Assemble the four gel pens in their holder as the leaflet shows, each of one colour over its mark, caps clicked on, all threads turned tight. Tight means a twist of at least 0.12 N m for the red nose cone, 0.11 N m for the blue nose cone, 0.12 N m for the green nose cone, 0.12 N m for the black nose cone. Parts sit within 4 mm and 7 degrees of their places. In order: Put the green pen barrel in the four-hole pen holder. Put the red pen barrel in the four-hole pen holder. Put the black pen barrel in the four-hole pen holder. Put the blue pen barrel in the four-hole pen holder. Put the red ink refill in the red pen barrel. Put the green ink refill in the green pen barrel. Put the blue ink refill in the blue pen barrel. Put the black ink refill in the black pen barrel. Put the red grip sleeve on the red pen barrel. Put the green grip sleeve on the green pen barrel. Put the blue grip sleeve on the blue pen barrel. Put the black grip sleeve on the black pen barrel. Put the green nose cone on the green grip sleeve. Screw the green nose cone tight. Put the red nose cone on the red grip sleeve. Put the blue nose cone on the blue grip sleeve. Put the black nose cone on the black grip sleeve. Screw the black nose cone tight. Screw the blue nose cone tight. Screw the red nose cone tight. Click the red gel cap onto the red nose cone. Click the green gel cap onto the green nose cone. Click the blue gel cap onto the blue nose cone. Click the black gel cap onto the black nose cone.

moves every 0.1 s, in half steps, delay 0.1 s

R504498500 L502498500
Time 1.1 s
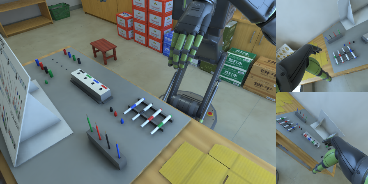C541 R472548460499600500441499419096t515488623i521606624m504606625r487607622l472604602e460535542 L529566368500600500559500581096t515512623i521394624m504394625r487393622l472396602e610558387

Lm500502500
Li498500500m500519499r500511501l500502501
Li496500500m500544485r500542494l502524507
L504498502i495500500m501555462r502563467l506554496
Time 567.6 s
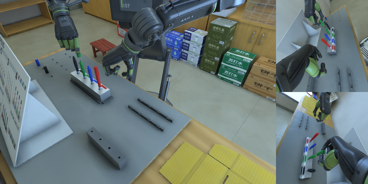C541 R436589413501600496538496408003t518533606i518558608m506545563r490543556l478542551e373535492 L480592377500600500595500470010t517471607i518435608m507456574r490460566l478461560e567534403

hold
hold
Rt499507496i502491495
R500502502498500498500t500511494i503487492
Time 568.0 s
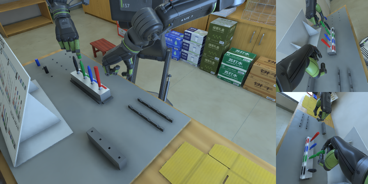C541 R436590413501600496538495408003t518533606i518558608m506545563r490543556l478542551e373535492 L480592377500600500595500470010t517471607i518435608m507456574r490460566l478461560e567535403

R500506504t500512494i503486492
R502510504t501513493i503485491
R502510502
R502510500
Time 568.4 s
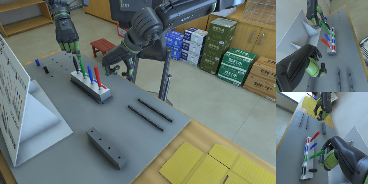C541 R436591413502600495538494408003t517533606i519558608m506545563r490543556l478542551e373536493 L480592377500600500595500470010t517471607i518435608m507456574r490460566l478461560e567535403

R502508500
R502508502
R502508502
R502510502
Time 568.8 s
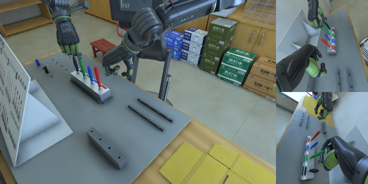C541 R436594413502600495538495408003t517533606i519558608m506545563r490543556l478542551e373537492 L480592377500600500595500470010t517471607i518435608m507456574r490460566l478461560e567535403

R502510502
R502508502
R502508502
R502508500
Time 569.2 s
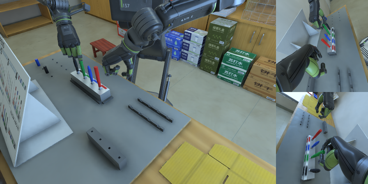C541 R436596413502600495538494408003t517533606i519558608m506545563r490543556l478542551e373538492 L480592377500600500595500470010t517471607i518435608m507456574r490460566l478461560e567535403

R502508500
R500508502
R500510502
R502510502
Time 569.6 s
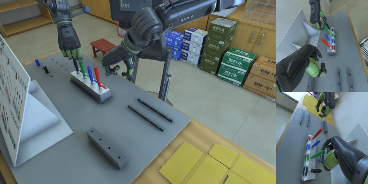C541 R436598413502600495538494408003t517534606i519558608m506545563r490543556l478542551e373539492 L480592377500600500595500470010t517471607i518435608m507456574r490460566l478461560e567535403

R502514502
hold
hold
R500508504t501510495i501488494
R500502504t500503498i500496498
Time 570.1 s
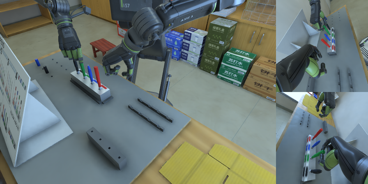C541 R436598413503600494538494408003t517534606i519558608m506545563r490543556l478542551e373540492 L480592378500600500595500470010t517471607i518435608m507456574r490460566l478461560e567535403

Rt500499500i500501500
Rt500496501i501503500
Rt500494501i500505500
R502494504t500493502i499507500m500499505r500498503l501498502
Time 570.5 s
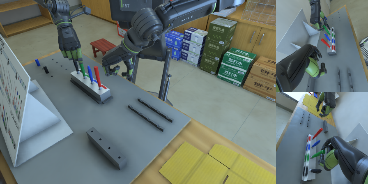C541 R436599413502600495538494408004t517533605i519560608m506545563r490543556l478542551e373540492 L480592377500600500595500470010t517471607i518435608m507456574r490460566l478461560e567535403

R502474504t501498500i499504500m500498507r500499503l501497503
R498456504t501499500i499503500m500499508r500498506l500499504
R477460516m500500506r500499503l500499503
R449478532502502502500m500501504e485494559
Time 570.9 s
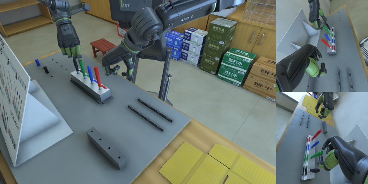C541 R435594413502600495538494408012t517527607i518566608m506543570r490542560l479539554e373538493 L480592377500600500595500470010t517471607i518435608m507456574r490460566l478461560e567535403

R420504550502504502500r500500502l500500502e481512589
R401522564502504500500l501500502e485524609
R390532570502504500500m500500501r500500502
R390532568502504502500r500500502l501500502
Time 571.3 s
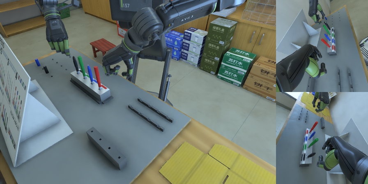C541 R419594423501600496536496407013t517527607i518567608m506544574r490541563l478539557e369540511 L480592377500600500595500470010t517471607i518435608m507456574r490460566l478461560e568534403

R392532568504504502500r500500502
R392534568504504502500l500500502
R393532566502504502500r500499501
R393532566502504502500r500499501
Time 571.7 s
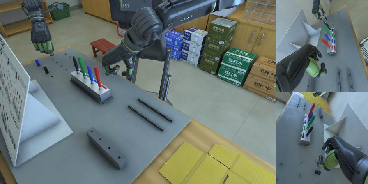C541 R395602438500600498533498406013t517527607i518567608m506544574r490541565l479539559e371547534 L480592378500600500595500470010t517471607i518435608m507456574r490460566l478461560e567535403

R390532568504506502500
R393532566
R407532557502504504500
R426534546e509508515
